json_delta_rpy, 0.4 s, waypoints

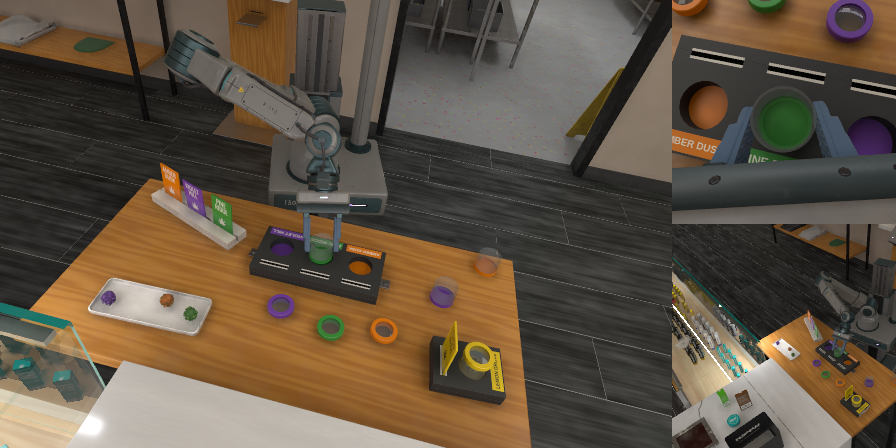R 491 3 62, 59 2 -81, 2 -100 -1, 51. Camera 1151 -70 748, -72 11 -68, 5 99 10

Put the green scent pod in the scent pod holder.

{"arm": {"position": {"x": 0.1, "y": 0.0, "z": -10.5}, "grip": 0.44}}
